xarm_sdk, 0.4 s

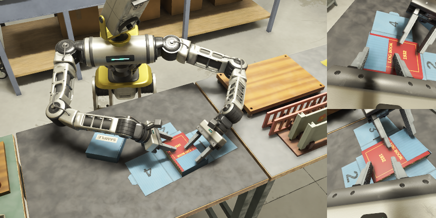R 458 175 849, -10 79 -61, 99 12 0, 48. L 509 253 845, 35 -73 -59, -91 -42 -3, 62. Base. Camera 1224 46 1804, -70 9 -70, 11 99 2
right.set_servo_cartesian([458.2, 175.4, 848.6, 179.8, -52.3, 97.2])
right.set_gripper_position(369)
left.set_servo_cartesian([508.9, 252.8, 845.4, -177.4, -53.6, -67.4])
left.set_gripper_position(478)
base.move(0.0, 0.0, 0.0)

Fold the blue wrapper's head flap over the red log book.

right.set_servo_cartesian([395.6, 145.5, 864.5, 177.5, -52.0, 108.8])
right.set_gripper_position(525)
left.set_servo_cartesian([507.4, 253.3, 831.2, -180.1, -51.9, -65.5])
base.move(0.1, 0.0, 0.0)
